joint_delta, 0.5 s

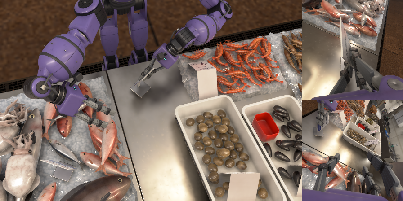R joints 114 29 121 44 115 112 -147, 695 -289 1329, 26 75 -61, 85 12 51, 80. L joints 50 40 -33 114 -107 69 13, 499 -58 1111, 20 -70 -68, -80 -52 30, 2. Torso joints 545. Camera 1158 -373 2509, -35 20 -91, 29 95 10

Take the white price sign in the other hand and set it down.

L490498494496493490491499
